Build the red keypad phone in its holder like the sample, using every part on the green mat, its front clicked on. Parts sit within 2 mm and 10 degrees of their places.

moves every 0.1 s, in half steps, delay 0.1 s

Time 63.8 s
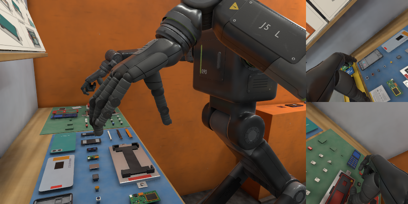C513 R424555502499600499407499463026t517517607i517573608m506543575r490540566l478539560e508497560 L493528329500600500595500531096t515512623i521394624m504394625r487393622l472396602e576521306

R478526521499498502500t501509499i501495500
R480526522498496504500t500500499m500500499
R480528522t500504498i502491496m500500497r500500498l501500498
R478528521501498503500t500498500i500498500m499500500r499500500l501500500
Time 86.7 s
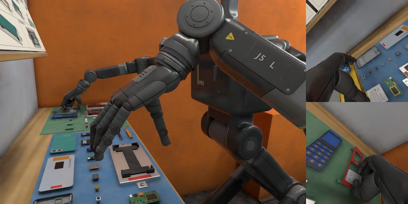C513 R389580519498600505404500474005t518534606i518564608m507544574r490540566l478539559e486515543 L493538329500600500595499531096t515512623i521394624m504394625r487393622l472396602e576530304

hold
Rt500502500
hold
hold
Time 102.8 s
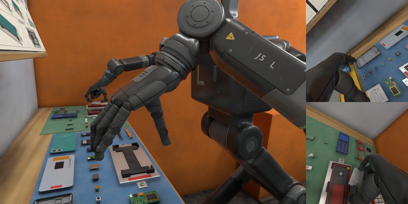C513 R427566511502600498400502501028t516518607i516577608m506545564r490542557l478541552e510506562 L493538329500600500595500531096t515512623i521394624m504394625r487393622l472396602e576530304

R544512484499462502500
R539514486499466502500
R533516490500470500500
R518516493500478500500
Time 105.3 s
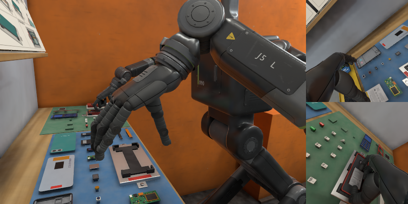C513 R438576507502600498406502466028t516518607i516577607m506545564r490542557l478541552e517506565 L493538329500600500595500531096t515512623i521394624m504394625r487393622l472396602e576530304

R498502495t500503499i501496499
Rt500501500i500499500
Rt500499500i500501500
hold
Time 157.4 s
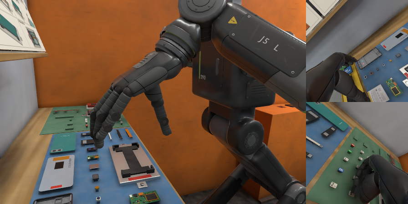C513 R452578477495600498404495472000t518535606i519555607m506543569r490540561l479540555e502507556 L493533329500600500595500531096t515512623i521394624m504394625r487393622l472396602e577524305

R502488501m500500497r500501497l500501498
R498476504
R495468511497500497500m500500497l500501498
R490464528493500491500m500501498r499501499
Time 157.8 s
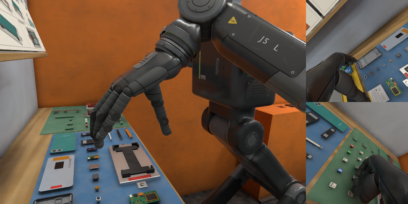C513 R452575477495600498404495472000t518535606i519555607m506543565r490541558l479541552e504506558 L493533329500600500595500531096t515512623i521394624m504394625r487393622l472396602e577524305

R482462553491500485500
R475468574490500483500
R470478589486502481500i501496499m500501499r500501499
R470492589486502483500
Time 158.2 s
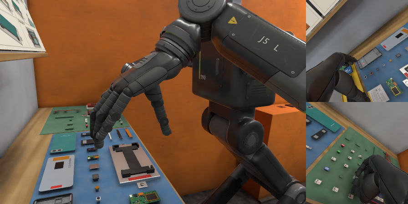C513 R449569486504600493404502472000t518535606i519555607m506544564r490542557l478541551e511502562 L493533329500600500595500531096t515512623i521394624m504394625r487393622l472396602e577524305

R471504581487502484500
R478514562490500487500
R487518540495500491500
R493516521498500495500
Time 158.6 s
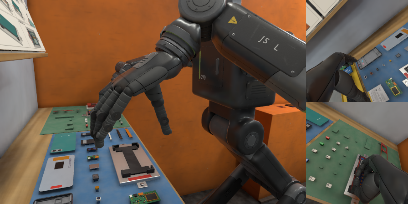C513 R443570504516597483405511472000t518536606i519555608m506545563r490542556l478541551e518500565 L493533329500600500595500531096t515512623i521394624m504394625r487393622l472396602e577524304

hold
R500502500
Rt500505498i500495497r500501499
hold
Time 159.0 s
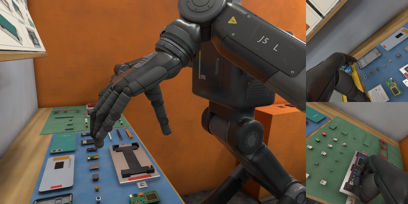C513 R443572505518597483405512472000t518536606i519555608m506545563r490542556l478541551e518500565 L493533329500600500595500531096t515512623i521394624m504394625r487393622l472396602e577524304

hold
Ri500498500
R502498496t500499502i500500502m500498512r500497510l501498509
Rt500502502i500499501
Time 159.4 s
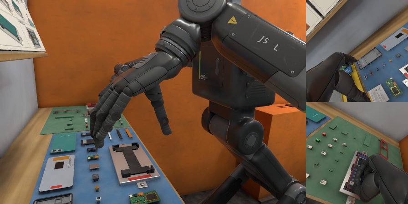C513 R443572505517597483405512472000t518539604i519552606m506545563r490543556l478541551e518500565 L493533329500600500595500531096t515512623i521394624m504394625r487393622l472396602e577524305

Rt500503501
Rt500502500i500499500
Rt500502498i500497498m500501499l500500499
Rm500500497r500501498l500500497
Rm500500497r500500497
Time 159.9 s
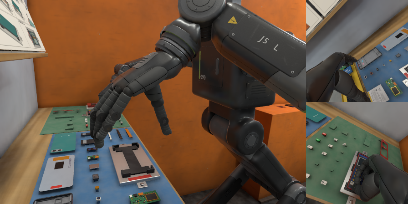C513 R443572505517597483405512472000t517540606i519552608m507543573r490540565l479539559e518500565 L493533329500600500595500531096t515512623i521394624m504394625r487393622l472396602e577524305

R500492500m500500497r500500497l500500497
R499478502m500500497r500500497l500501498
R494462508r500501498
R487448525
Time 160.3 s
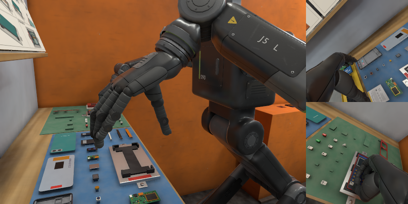C513 R443569505517597483405512472000t517540606i519551607m507543569r490540561l479540556e519500566 L493533329500600500595500531096t515512623i521394624m504394625r487393622l472396602e577524305

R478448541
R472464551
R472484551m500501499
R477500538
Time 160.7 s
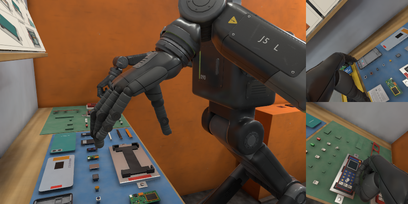C513 R438560514517597483405512472000t517540606i519551607m507543569r490541561l479540555e520499566 L493533329500600500595500531096t515512623i521394624m504394625r487393622l472396602e577524305

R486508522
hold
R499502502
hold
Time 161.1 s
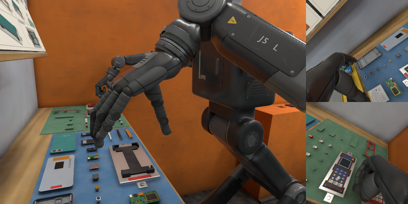C513 R435562518518597483405512472000t517540606i519551607m507544568r490541561l479540555e520499566 L493533329500600500595500531096t515512623i521394624m504394625r487393622l472396602e577524305

hold
R502498496501494503500t501501499
R504498491500486504500t501500500i500500499m500499501
R506498487501478507500t500496500i499505500m500499503r500500502l500500502
R509500484501472507500t500494501i499509501m500499504r500499505
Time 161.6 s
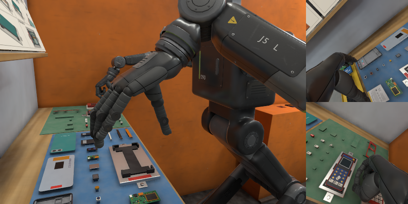C513 R436562517517597484406510466000t518539606i519552607m507544569r490541561l479540555e520499566 L493533329500600500595500531096t515512623i521394624m504394625r487393622l472396602e577524305

R510500482501468509500t500494501i499509501m500499504
R509502480500466511500m499500502r500500502l500500502
R509504480502464512500m499501502r500500501
R511506481502464512500
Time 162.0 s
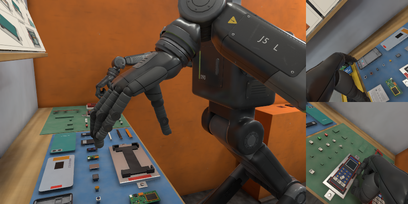C513 R437562514513598488415505448004t518533607i518561608m507543573r490540566l478540558e520500566 L493533329500600500595500531096t515512623i521394624m504394625r487393622l472396602e577524305

R510506482500464511500l500499501
R510508482501464509500l501499501
R509510484502464510500
R509512484502464512500
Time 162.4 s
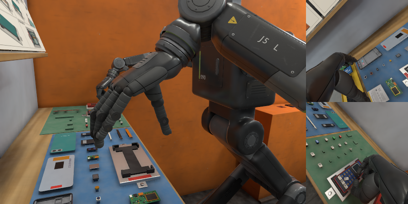C513 R439564511508599492433499426005t518532607i518562608m506544574r490540566l479539560e518500565 L493533329500600500595500531096t515512623i521394624m504394625r487393622l472396602e577524305

R506514485502462512500
R505516489501464509500
R505516493501468509500
R504514495501472509500
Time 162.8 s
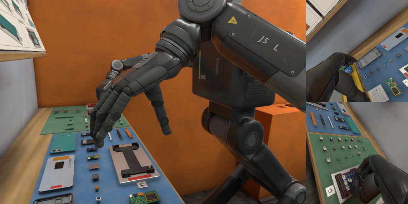C513 R440568508502600494455496411005t518532607i518562608m506544574r490540566l479539560e515501564 L493533329500600500595500531096t515512623i521394624m504394625r487393622l472396602e577524305

R503510499501478507500
R501506498500486504500
R500502500501492503500
hold
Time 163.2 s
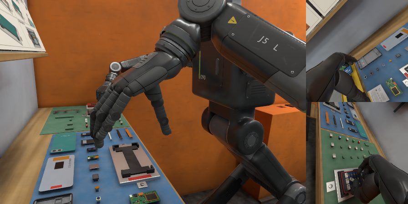C513 R440570508498600495467494406005t518532607i518562608m506544574r490540566l479539560e514502563 L493533329500600500595500531096t515512623i521394624m504394625r487393622l472396602e577524305

hold
R501498498
hold
R501504498
R500516500500498500500
R502524501
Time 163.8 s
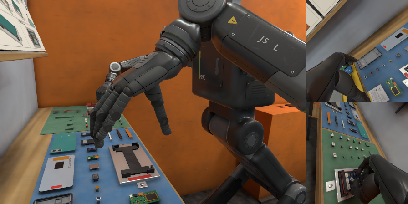C513 R440570508498600495469495405005t518532607i518562608m506544574r490540566l479539560e514502563 L493533329500600500595500531096t515512623i521394624m504394625r487393622l472396602e577524305

R502522501
R500514500
hold
hold
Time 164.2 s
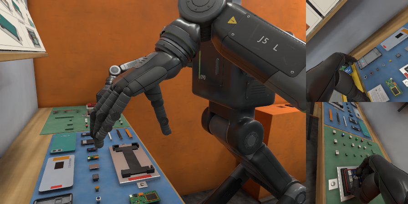C513 R440575508498600495469495405005t518532607i518562608m506544574r490540566l479539560e512503563 L493533329500600500595500531096t515512623i521394624m504394625r487393622l472396602e577524305

Rt500503500i500497500
Rt500505500i500495500
hold
Ri501495500
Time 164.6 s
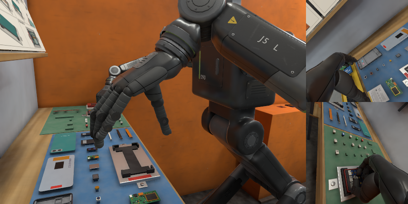C513 R440575508498600495469495405000t518536607i518559608m506544574r490540566l479539560e512503563 L493533329500600500595500531096t515512623i521394624m504394625r487393622l472396602e577524305

R501500498i501495500
Rt500499500i500497500
Rt500499498i500498498r500500499
Rt501503497i501496497m500500497r500500497l500500497
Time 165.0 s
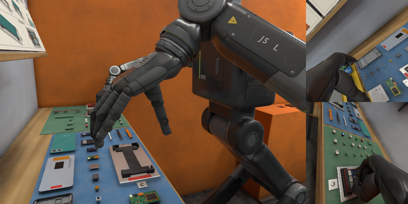C513 R440575508498600495469495405000t518536607i519556609m506544574r490540566l479539560e512503563 L493533329500600500595500531096t515512623i521394624m504394625r487393622l472396602e577524305

hold
Rt501505498i501495498m500500497r500500497
Rt500505498m500500497r500500497l501501498
Rm500500497r500500497l501501498
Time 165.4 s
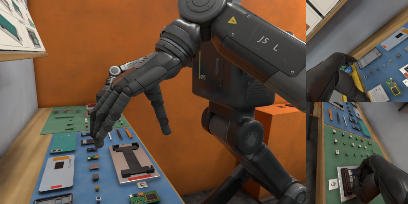C513 R440575508498600495469495405000t518535606i519555608m506544570r490540563l479539557e512503563 L493533329500600500595500531096t515512623i521394624m504394625r487393622l472396602e577524305

Rm500500497r500500497l500500498
Rm500500497r500500497l500500498
R500494500
R502486501m501500497r500501498l500501498
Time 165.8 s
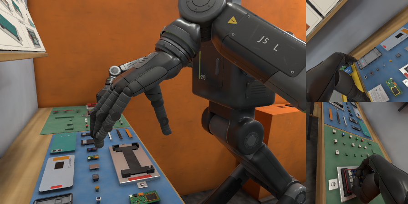C513 R440575508498600495469495405000t518535606i519555608m506544567r491540559l479540554e512503563 L493533329500600500595500531096t515512623i521394624m504394625r487393622l472396602e577524305

R500484500501504498500
R500488500499510497500
R499490497498516495500m500501498r499501499l500501499
R501490498499524493500
